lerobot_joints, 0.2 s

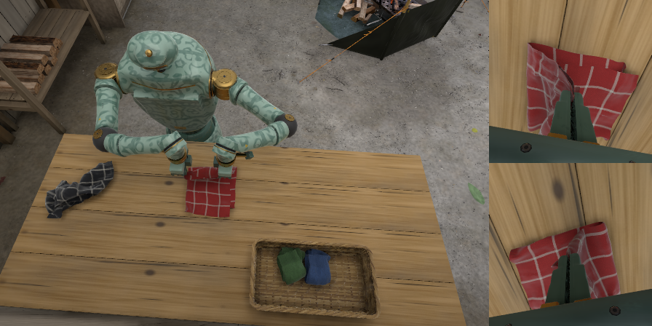R joints 107 -8 -72 78 138 -137 47, 504 103 909, -3 0 -100, -100 -1 3, 2. L joints 101 58 -64 115 151 -139 21, 504 273 911, -3 -4 -100, 100 0 -3, 3. Torso joints 160. Base. Camera 988 364 1900, -48 -2 -88, -6 100 1
{"right_j1.pos": 107.5, "right_j2.pos": -8.5, "right_j3.pos": -72.3, "right_j4.pos": 77.6, "right_j5.pos": 138.1, "right_j6.pos": -137.4, "right_j7.pos": 46.8, "right_grip.pos": 2, "left_j1.pos": 101.0, "left_j2.pos": 58.2, "left_j3.pos": -63.6, "left_j4.pos": 115.4, "left_j5.pos": 150.6, "left_j6.pos": -138.7, "left_j7.pos": 20.8, "left_grip.pos": 3, "t1.pos": 159.6, "forward.pos": 0.0, "left.pos": 0.0, "turn_left.pos": 0.0}

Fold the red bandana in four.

{"right_j1.pos": 104.9, "right_j2.pos": -9.8, "right_j3.pos": -71.4, "right_j4.pos": 72.3, "right_j5.pos": 133.2, "right_j6.pos": -137.2, "right_j7.pos": 41.5, "right_grip.pos": 4, "left_j1.pos": 98.4, "left_j2.pos": 55.8, "left_j3.pos": -63.9, "left_j4.pos": 111.2, "left_j5.pos": 145.4, "left_j6.pos": -137.9, "left_j7.pos": 17.1, "left_grip.pos": 0, "t1.pos": 158.3, "forward.pos": 0.1, "left.pos": -0.2, "turn_left.pos": 0.0}
